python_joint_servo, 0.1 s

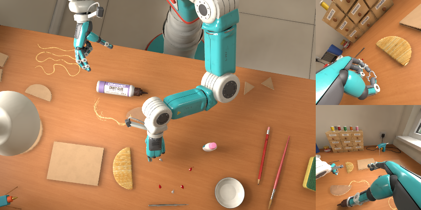R joints 101 27 -79 108 -109 51 -82, 362 93 967, -19 73 -65, 98 19 -8, 63, tips 10 -8 81, 16 69 82, 4 70 83, -7 26 44, -14 25 40. L joints 25 45 -5 103 13 -91 70, 386 337 784, 15 -4 -99, -49 -87 -5, 8, tips 11 -17 72, 12 -40 73, 4 -28 45, -7 -27 39, -14 -27 36. Torso joints 249. Camera 398 400 1701, -12 -17 -98, -82 57 0
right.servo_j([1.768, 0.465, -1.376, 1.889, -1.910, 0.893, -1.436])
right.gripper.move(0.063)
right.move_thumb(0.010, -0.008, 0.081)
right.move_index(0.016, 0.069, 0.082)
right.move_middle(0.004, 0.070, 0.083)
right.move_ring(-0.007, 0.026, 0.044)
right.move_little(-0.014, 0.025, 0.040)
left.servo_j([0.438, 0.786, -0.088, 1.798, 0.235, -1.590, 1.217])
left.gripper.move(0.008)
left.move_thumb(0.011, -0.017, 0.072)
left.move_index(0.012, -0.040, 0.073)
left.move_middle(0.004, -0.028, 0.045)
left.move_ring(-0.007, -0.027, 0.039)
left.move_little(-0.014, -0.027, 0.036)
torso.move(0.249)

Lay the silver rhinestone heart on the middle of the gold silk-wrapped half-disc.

right.servo_j([1.768, 0.465, -1.376, 1.891, -1.911, 0.894, -1.435])
right.move_index(0.015, 0.069, 0.082)
right.move_little(-0.014, 0.026, 0.040)
left.servo_j([0.744, 0.648, -0.253, 1.446, 0.092, -1.527, 1.218])
left.gripper.move(0.000)
left.move_thumb(0.012, -0.022, 0.070)
left.move_index(0.013, -0.035, 0.071)
left.move_middle(0.004, -0.029, 0.044)
